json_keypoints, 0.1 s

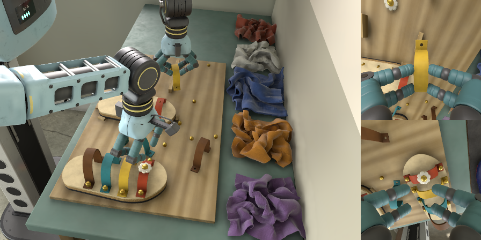R 437 -243 115, 0 -1 -100, -33 -94 1, 30, tips 19 -23 109, 19 23 109, -19 24 109, -19 -23 109. L 464 93 100, 1 1 -100, 96 27 1, 16, tips 18 16 108, 19 -16 109, -19 -16 108, -19 16 109. Base. Camera 569 -697 663, -7 72 -69, 99 14 4
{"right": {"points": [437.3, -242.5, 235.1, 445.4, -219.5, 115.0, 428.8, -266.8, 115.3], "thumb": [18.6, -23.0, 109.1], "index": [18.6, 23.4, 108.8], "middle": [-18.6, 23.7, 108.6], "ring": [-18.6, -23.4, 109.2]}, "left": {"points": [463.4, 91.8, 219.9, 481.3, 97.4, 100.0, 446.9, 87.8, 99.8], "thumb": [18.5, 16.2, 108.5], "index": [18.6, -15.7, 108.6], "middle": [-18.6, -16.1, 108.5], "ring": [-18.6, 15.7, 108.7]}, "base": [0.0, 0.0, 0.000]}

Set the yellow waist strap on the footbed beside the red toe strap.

{"right": {"points": [437.3, -242.7, 235.2, 445.4, -219.4, 115.1, 428.6, -267.2, 115.4], "thumb": [18.6, -23.4, 109.3], "index": [18.6, 23.2, 109.0], "middle": [-18.6, 23.9, 108.7], "ring": [-18.6, -23.7, 108.7]}, "left": {"points": [424.8, 37.5, 226.7, 435.5, 38.5, 106.7, 414.5, 35.9, 106.7], "thumb": [18.4, 13.2, 106.7], "index": [18.6, -10.2, 105.5], "middle": [-18.6, -11.0, 105.6], "ring": [-18.6, 9.5, 104.8]}, "base": [0.0, 0.1, 0.000]}
